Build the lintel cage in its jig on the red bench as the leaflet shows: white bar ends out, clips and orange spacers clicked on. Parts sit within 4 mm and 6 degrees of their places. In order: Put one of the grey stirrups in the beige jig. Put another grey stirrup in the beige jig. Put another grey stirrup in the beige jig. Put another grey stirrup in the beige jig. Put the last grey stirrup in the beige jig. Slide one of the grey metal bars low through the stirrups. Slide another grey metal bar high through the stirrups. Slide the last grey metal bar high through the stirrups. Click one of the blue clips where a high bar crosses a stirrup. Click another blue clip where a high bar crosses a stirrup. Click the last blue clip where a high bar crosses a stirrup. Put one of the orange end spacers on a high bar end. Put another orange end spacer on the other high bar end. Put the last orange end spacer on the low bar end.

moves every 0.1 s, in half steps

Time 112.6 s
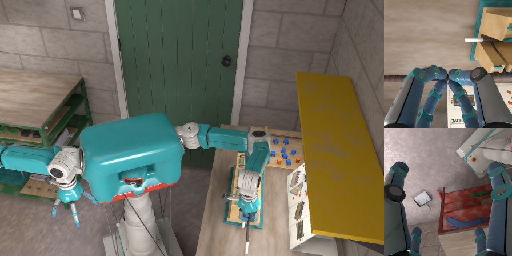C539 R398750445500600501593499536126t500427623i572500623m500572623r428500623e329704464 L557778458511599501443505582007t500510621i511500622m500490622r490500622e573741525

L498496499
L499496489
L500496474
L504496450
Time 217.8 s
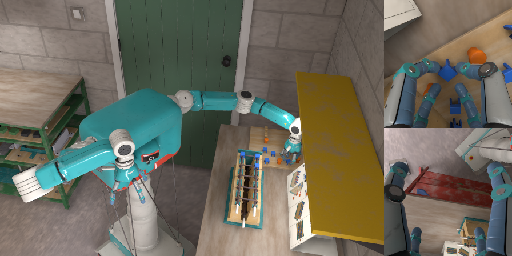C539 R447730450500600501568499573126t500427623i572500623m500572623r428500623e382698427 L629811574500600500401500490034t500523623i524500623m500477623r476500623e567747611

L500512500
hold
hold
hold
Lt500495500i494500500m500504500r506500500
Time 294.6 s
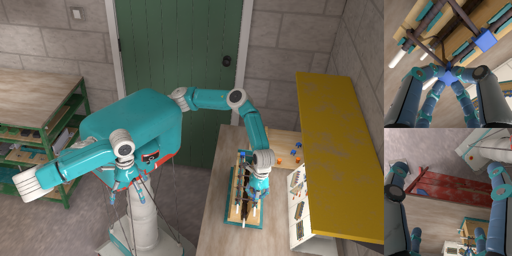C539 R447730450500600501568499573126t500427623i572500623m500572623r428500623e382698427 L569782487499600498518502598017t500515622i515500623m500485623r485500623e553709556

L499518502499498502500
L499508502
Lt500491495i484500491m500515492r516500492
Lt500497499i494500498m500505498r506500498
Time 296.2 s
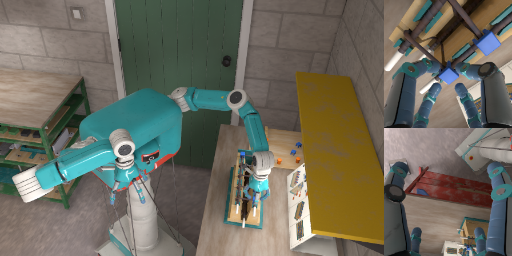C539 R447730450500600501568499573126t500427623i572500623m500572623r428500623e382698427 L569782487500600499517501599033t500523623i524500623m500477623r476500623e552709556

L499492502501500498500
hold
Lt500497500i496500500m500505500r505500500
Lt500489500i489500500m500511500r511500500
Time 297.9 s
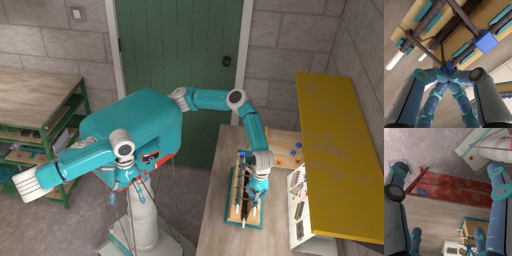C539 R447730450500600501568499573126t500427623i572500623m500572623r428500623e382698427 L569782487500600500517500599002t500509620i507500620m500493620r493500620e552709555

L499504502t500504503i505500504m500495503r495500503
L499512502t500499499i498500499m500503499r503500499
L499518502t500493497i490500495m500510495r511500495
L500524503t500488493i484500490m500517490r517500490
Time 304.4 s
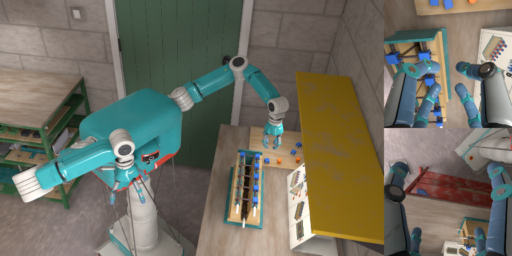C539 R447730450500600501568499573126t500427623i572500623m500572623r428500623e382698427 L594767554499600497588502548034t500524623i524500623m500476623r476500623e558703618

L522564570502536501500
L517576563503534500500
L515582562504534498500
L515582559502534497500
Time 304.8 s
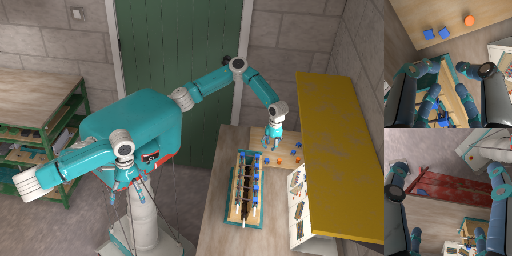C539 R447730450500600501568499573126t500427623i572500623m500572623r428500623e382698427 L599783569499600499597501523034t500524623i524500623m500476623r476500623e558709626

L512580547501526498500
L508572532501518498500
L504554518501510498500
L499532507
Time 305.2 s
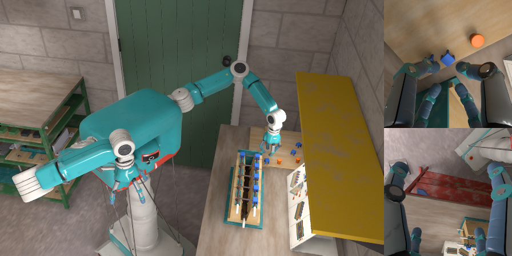C539 R447730450500600501568499573126t500427623i572500623m500572623r428500623e382698427 L601799577500600500600500508034t500524623i524500623m500476623r476500623e559714627

L499512502
hold
hold
L498508499
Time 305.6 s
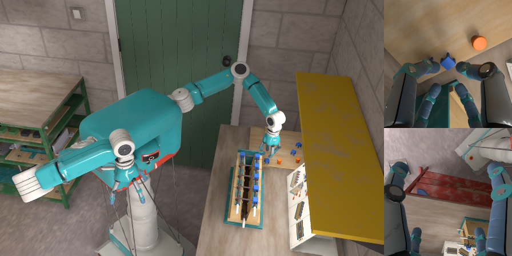C539 R447730450500600501568499573126t500427623i572500623m500572623r428500623e382698427 L601801577500600500600500508034t500524623i524500623m500476623r476500623e559714626

L498522499e507500485
L500536500e509506482
L501540498
L500536500
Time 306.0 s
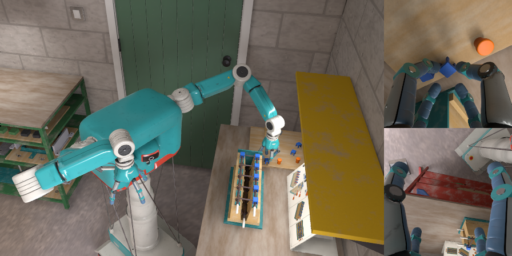C539 R447730450500600501568499573126t500427623i572500623m500572623r428500623e382698427 L601809576500600500600500508034t500524623i524500623m500476623r476500623e561716623

L500526500
L497514500
hold
hold
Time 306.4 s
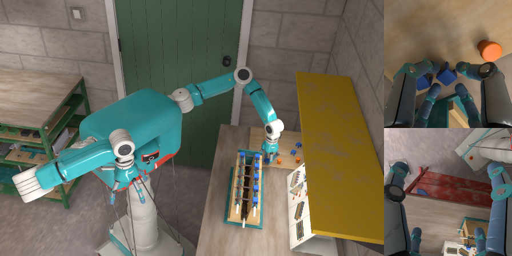C539 R447730450500600501568499573126t500427623i572500623m500572623r428500623e382698427 L601813576500600500600500508034t500524623i524500623m500476623r476500623e562718622

hold
L500496503
L499496504t500495500i496500500m500504500r503500500
Li495500500m500505500r504500500
Lt500494500i495500500m500505500
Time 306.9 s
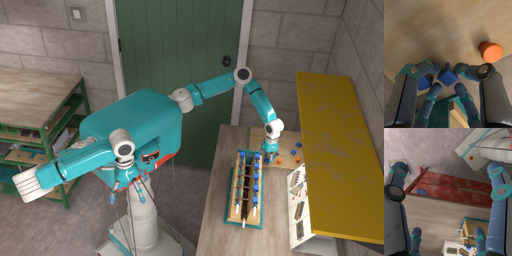C539 R447730450500600501568499573126t500427623i572500623m500572623r428500623e382698427 L601813577500600500600500508028t500520623i521500623m500479623r478500623e562718622

Lt500494500i495500500m500505500r504500500
Lt500494500i495500500m500505500r504500500
Lt500494500i495500500m500505500r504500500
Lt500500499i494500500m500501500r504500501
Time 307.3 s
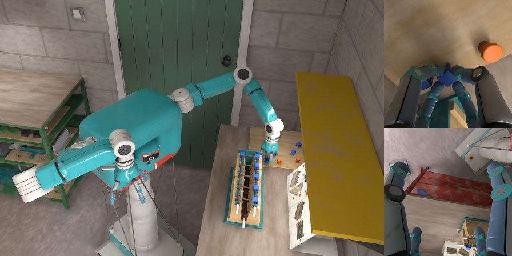C539 R447730450500600501568499573126t500427623i572500623m500572623r428500623e382698427 L601813577500600500600500508019t500515624i516500624m500482624r482500623e562718622

Lt500500499i499500499r505500500
Lt500494497i495500497m500507497r504500498
Lt500488495i488500493m500515493r511500494
Lt500485493i481500490m500520489r516500490
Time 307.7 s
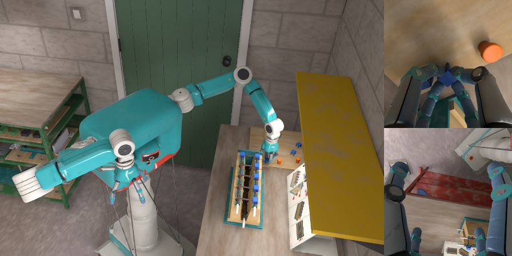C539 R447730450500600501568499573126t500427623i572500623m500572623r428500623e382698427 L601813577500600500600500508018t500514623i515500623m500483624r484500623e562718622

Lt500489495i485500493m500517492r513500493
hold
L499494502
L499490502m500516492
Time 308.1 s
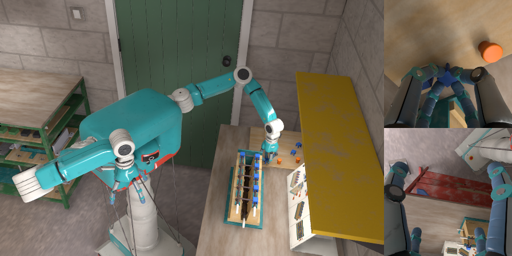C539 R447730450500600501568499573126t500427623i572500623m500572623r428500623e382698427 L601812577500600500600500508017t500514623i515500623m500483624r484500623e562717622

L500484497
L500474497
L498450496498502499500
L495426494497504498500
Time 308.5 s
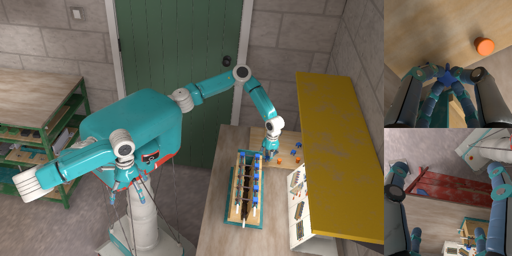C539 R447730450500600501568499573126t500427623i572500623m500572623r428500623e382698427 L601806576500600499600500507017t500514623i515500623m500483624r484500623e561715624

L489408489491506495500
L482400481488510496500
L469404468491512495500
L457414457498510496500t500488494i484500492m500518491r514500493
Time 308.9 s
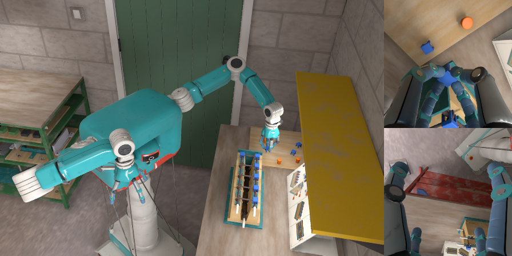C539 R447730450500600501568499573126t500427623i572500623m500572623r428500623e382698427 L596786571504600492600496501017t500514623i515500623m500483624r484500623e555710632

L448428447507510498500t500487494i483500491m500519490r515500492e498472483
L438438439511510499500e505468464
L432446435513510500500t500487493i482500490m500520489r516500491e510468455
L429456435512510501500e510470447
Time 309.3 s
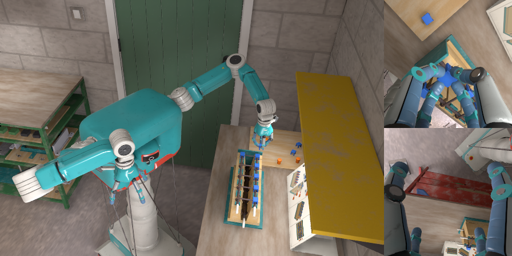C539 R447730450500600501568499573126t500427623i572500623m500572623r428500623e382698427 L583772558505600499600495493017t500513624i515500623m500483624r485500622e556704626

L425478437508510503500e510474445
L422498437504510505500e510482445
L428518446499510504500e510490452
L439530458496508505500
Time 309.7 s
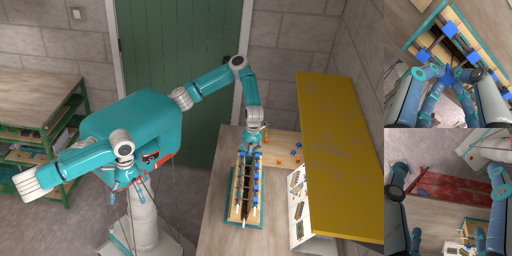C539 R447730450500600501568499573126t500427623i572500623m500572623r428500623e382698427 L567771545503600502599498485016t500513623i515500623m500484623r485500622e558700614

L457528474496506505500
L474520488496502505500
L489508494
L496500499
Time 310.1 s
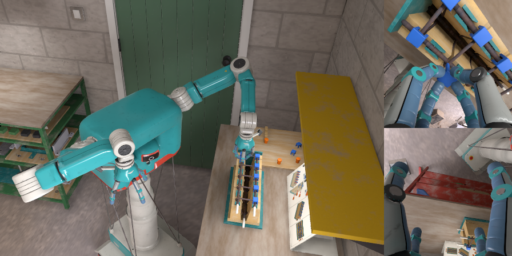C539 R447730450500600501568499573126t500427623i572500623m500572623r428500623e382698427 L561776541500600500598500483016t500513623i515500623m500484623r485500622e559700610

hold
hold
hold
hold
L500506500
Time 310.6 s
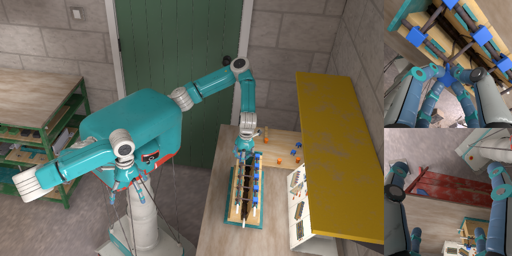C539 R447730450500600501568499573126t500427623i572500623m500572623r428500623e382698427 L560776541500600500598500483016t500513623i515500623m500484623r485500622e559700610

L502516501
L502526501
L500532500
L499528502501500498500
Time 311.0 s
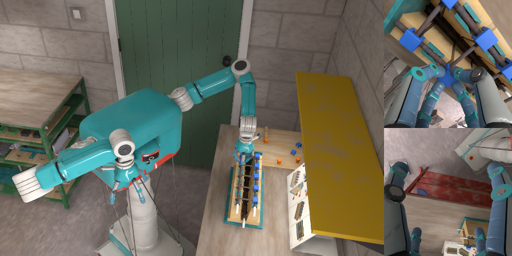C539 R447730450500600501568499573126t500427623i572500623m500572623r428500623e382698427 L561782541500600500598500483016t500513623i515500623m500484623r485500622e561703609

L500520503
hold
L500500500t500490495i486500493m501515493r512500494
Lt500497499i495500498m500505498r504500498
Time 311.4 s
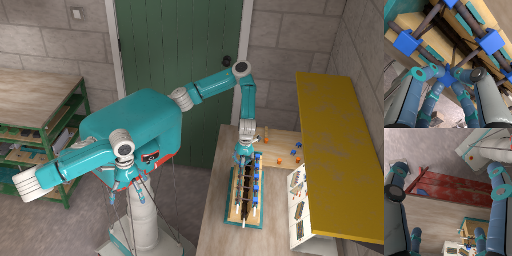C539 R446730450500600501568499573126t500427623i572500623m500572623r428500623e382698427 L561784541500600501598500483017t500513623i515500623m500483624r484500622e561703608

Lt500501500i501500500m500499500r499500500
L500500503t500502500i502500500m500498500r498500500
Lt500503500i503500500m500497500r497500500
Lt500504500i504500500m500496500r496500500
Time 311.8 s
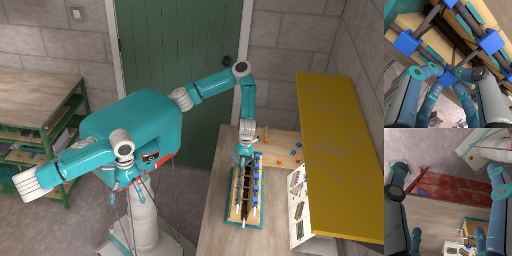C539 R447730450500600501568499573126t500427623i572500623m500572623r428500623e382698427 L561785541500600501598500483022t500515623i518500623m500480624r482500623e561703608

Lt500509500i506500500m500495499r494500500
Lt500510500i504500500m500497499r497500500
Lt500509500m500499500
Lt500506500
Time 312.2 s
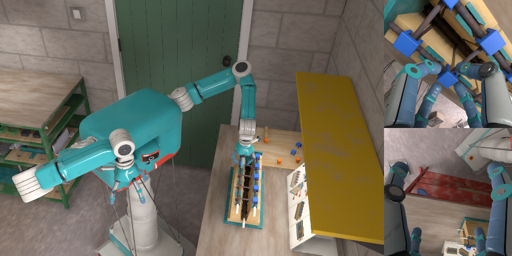C539 R447730450500600501568499573126t500427623i572500623m500572623r428500623e382698427 L561785541500600501598500483034t500524623i522500623m500477623r478500623e561703608

L500496500m500501500
L500486500
L497478500497500500500t500498501
L497482500t500496501
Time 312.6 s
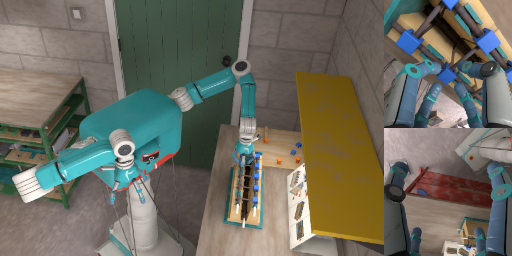C539 R447730450500600501568499573126t500427623i572500623m500572623r428500623e382698427 L561782541500600500598500483035t500526623i522500623m500478623r478500623e561703609

Lt500496500
hold
Lt500495500i495500500m500504500r503500501
Lt500489500m500510500r510500501
Lt500495500i494500500m500505500
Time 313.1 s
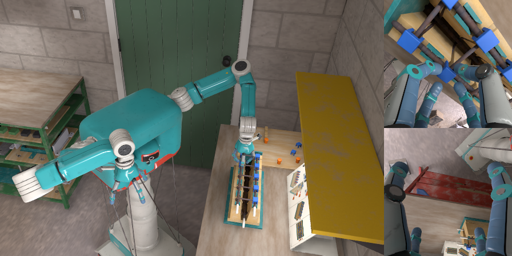C539 R447730450500600501568499573126t500427623i572500623m500572623r428500623e382698427 L561782541500600500598500483024t500518623i519500624m500481623r480500624e561703609

Lt500494500i494500500m500506500r506500500
L499498502t500499499i498500499m500502499r503500498
Lt500494498i493500497m500507497r507500496
Lt500497500i496500500m500504500r504500500
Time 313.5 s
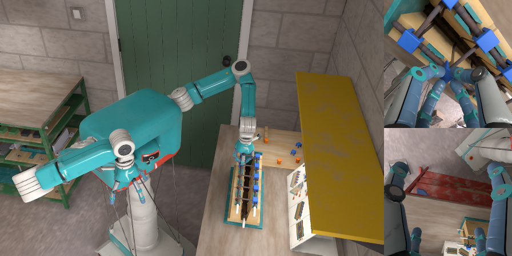C539 R447730450500600501568499573126t500427623i572500623m500572623r428500623e382698427 L561782541500600500598500483013t500513622i514500622m500487622r488500622e561703609

L499504502t500499499i497500499m500503499r502500499
L499512502t500495497i491500496m500508496r508500496
L500518503t500499500i499500500m500501500r501500500
L499524504t500496499i494500498m500506498r506500498
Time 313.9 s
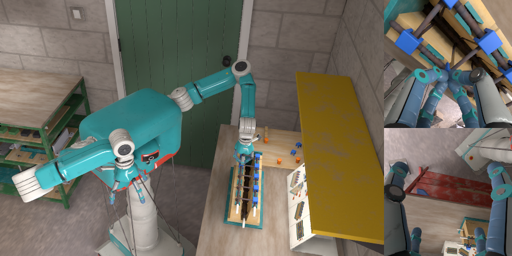C539 R446730450500600501568499573126t500427623i572500623m500572623r428500623e382698427 L561783541501600499598499483004t500509621i508500620m500492620r493500620e561703609

L501522506m500505498r505500498
L501522506t500493496i490500495m500510495r510500495
Lt500490494i486500491m500514491r515500491
Li487500492m500514492
L501518506t500491495r513500492
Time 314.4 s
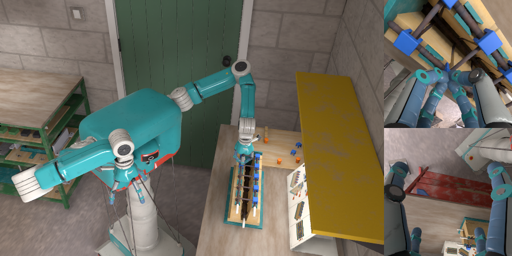C539 R446730450500600501568499573126t500427623i572500623m500572623r428500623e382698427 L561784541501600498598499483001t500508620i506500619m500493620r495500620e561704609

L499504504t500495497i493500496m500508496r507500496
L499492502t500503501i503500501m500498501r497500501e497492498
L500490500t500514502i516500503m500485503r484500503
Lt500514502i516500503m500485503r484500503
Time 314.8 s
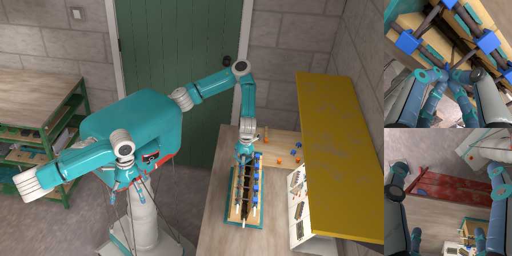C539 R447730450500600501568499573126t500427623i572500623m500572623r428500623e382698427 L561783541500600499599500483010t500512622i510500621m500489621r491500621e560703609

hold
L499496502
hold
L499498502
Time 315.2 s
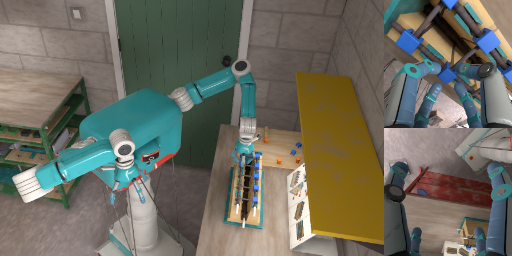C539 R447730450500600501568499573126t500427623i572500623m500572623r428500623e382698427 L561782541500600500598500483031t500522623i522500623m500478623r478500623e560703609

L499506502r499500500
L499512502
L499508502
hold
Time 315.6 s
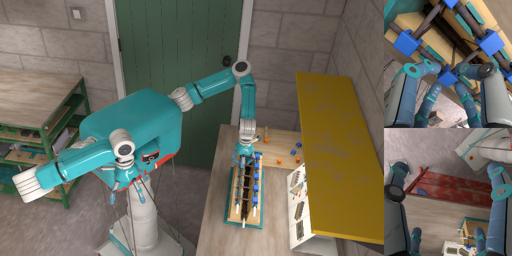C539 R447730450500600501568499573126t500427623i572500623m500572623r428500623e382698427 L561785541500600500599500483032t500522623i523500623m500477623r477500623e561703608

hold
L496498499
L494500498
hold
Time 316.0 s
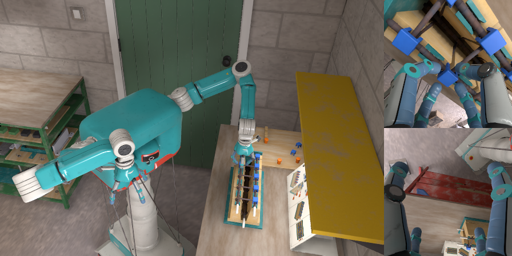C539 R447730450500600501568499573126t500427623i572500623m500572623r428500623e382698427 L560785541500600500599500483032t500522623i523500623m500477623r477500623e561703608

hold
Lt500497500i496500500m500505500r504500500
Lt500496500i495500500r505500500
Lt500496500m500506500r505500500
Lt500496501i495500500m500506500r505500500
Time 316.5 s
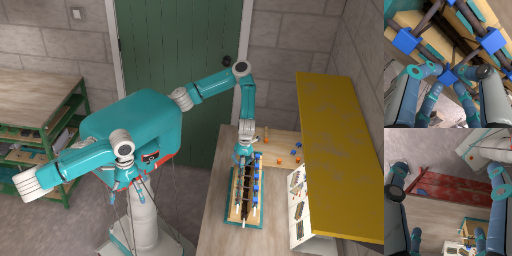C539 R447730450500600501568499573126t500427623i572500623m500572623r428500623e382698427 L560785541500600500599500483024t500519623i519500623m500482623r481500623e561703608

Lt500496501i495500500m500506500r505500500
Lt500496500i495500500m500501499r505500500
Lt500494500i499500500m500500499r501500500
Lt500496498i494500497m500508496r506500497
Lt500492496i487500493m500517493r514500493
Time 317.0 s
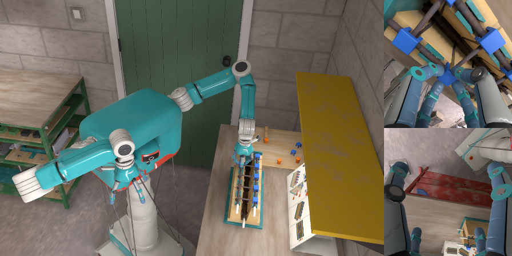C539 R447730450500600501568499573126t500427623i572500623m500572623r428500623e382698427 L560785540500600499598499483018t500515624i516500623m500483624r484500624e561703608

Lt500488493i480500489m500524488r521500488
Lt500487493i480500489m500523488r521500488
L499496502t500487493
L499494502
L500490500
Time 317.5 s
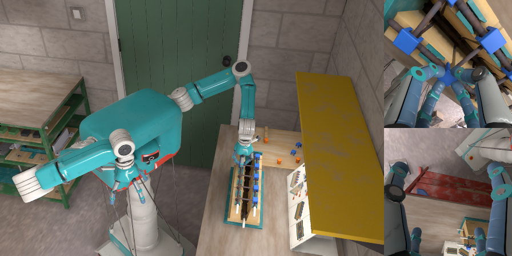C539 R447730450500600501568499573126t500427623i572500623m500572623r428500623e382698427 L560784541500600500598500483016t500514623i515500623m500485624r485500623e561703608

L498488499
L497490500
L499494502
hold
hold
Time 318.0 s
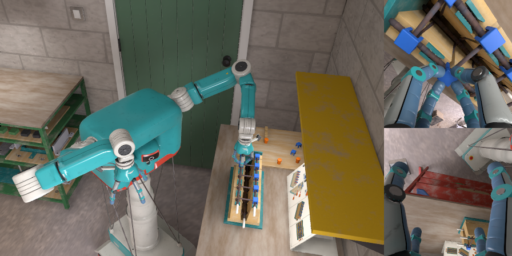C539 R447730450500600501568499573126t500427623i572500623m500572623r428500623e382698427 L560783541500600500598500483016t500515623i515500623m500485624r485500623e561703608

L499502502t500493497i490500495m500511495r511500495
L499510502t500499500i499500500m500501500r501500500
Lt500501500i501500500m500499500r499500500
L499498502t500503500i503500500m500498500r497500500
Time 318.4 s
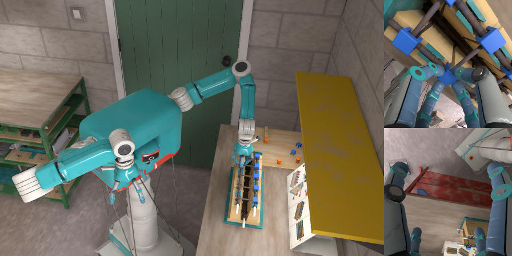C539 R446730450500600501568499573126t500427623i572500623m500572623r428500623e382698427 L560785541500600499599500483020t500516624i517500623m500483624r483500624e561703608

L499482502t500504499i503500499m500497499r497500499
L501462506t500508499i507500499m500492499r493500499
L508456519500502500500t500506500i506500500m500493499
L520464536503502500500m500496500
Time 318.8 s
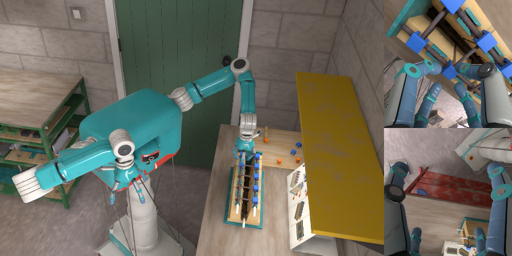C539 R446730450500600501568499573126t500427623i572500623m500572623r428500623e382698427 L562778543500600500598500482033t500523623i522500623m500477623r477500623e560702611

L535478560504504498500
L544488580504506498500
L550494592506506499500e478514574
L556500594506506499500e476516567
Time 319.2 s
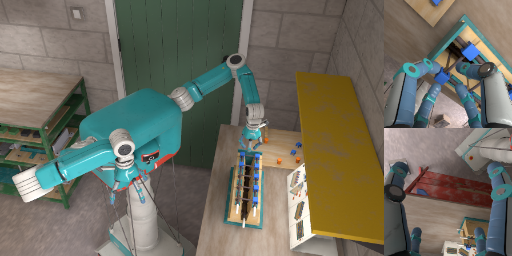C539 R447730450500600501568499573126t500427623i572500623m500572623r428500623e382698427 L572776561501600503598499478034t500524623i523500623m500476623r476500623e556704626

L561512588504506501500e480520555
L564530580503506500500
L563552566500506500500
L558568550496504502500
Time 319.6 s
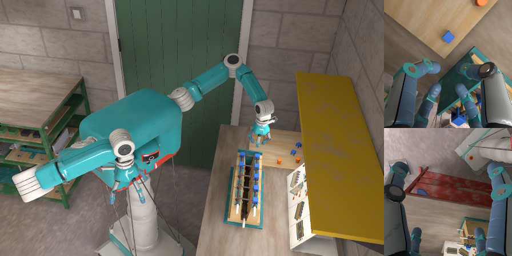C539 R447730450500600501568499573126t500427623i572500623m500572623r428500623e382698427 L586785577500600504596501474034t500524623i523500623m500476623r476500623e552709636

L545578533494504501500
L529578518494504501500
L514558508496502499500
L503534502
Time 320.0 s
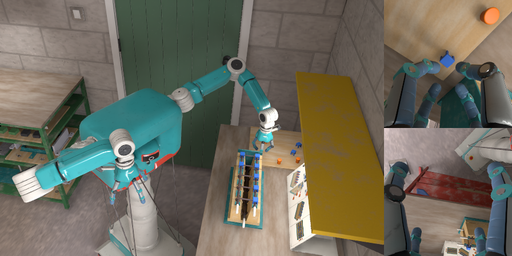C539 R447730450500600501568499573126t500427623i572500623m500572623r428500623e382698427 L592800581500600500596500472034t500524623i524500623m500476623r476500623e555713634

L499514502
hold
L500498500
hold
L499500502
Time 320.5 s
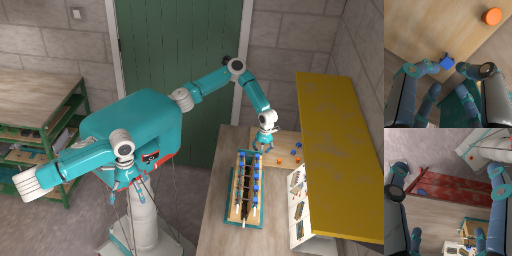C539 R447730450500600501568499573126t500427623i572500623m500572623r428500623e382698427 L592801580500600500596500472034t500524623i524500623m500476623r476500623e556714633

L499508502
L497520500500498500500
L497534500
L499542502500498500500
